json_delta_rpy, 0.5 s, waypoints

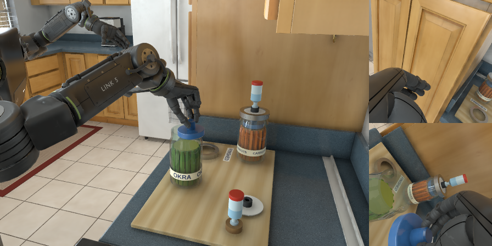R 545 -309 236, 34 -24 -91, 74 66 10, 16, tips 13 26 105, 20 55 105, 6 54 105, -8 35 48, -18 34 43. L 435 248 360, 19 -78 -60, -94 -33 13, 81, tips 13 10 103, 18 -89 104, 3 -89 105, -11 -90 102, -24 -88 86. Base. Camera 322 -952 509, 29 88 -38, 95 -31 0

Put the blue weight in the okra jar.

{"right": {"position": {"x": 15.4, "y": 82.6, "z": -6.5}, "grip": 0.02, "thumb": {"thumb_x": 0.9, "thumb_y": 10.8, "thumb_z": -2.9}, "index": {"index_x": -1.0, "index_y": -5.9, "index_z": -1.0}, "middle": {"middle_x": -0.1, "middle_y": -4.7, "middle_z": -1.5}, "ring": {"ring_x": -0.5, "ring_y": 0.6, "ring_z": -0.5}, "little": {"little_x": 0.1, "little_y": 0.5, "little_z": 0.0}}, "left": {"position": {"x": 0.4, "y": 1.0, "z": -0.2}, "rotation": {"roll": 0.0, "pitch": -0.1, "yaw": 0.0}}, "base": {"forward": 0.1, "left": -0.1, "turn_left": 0.0}}
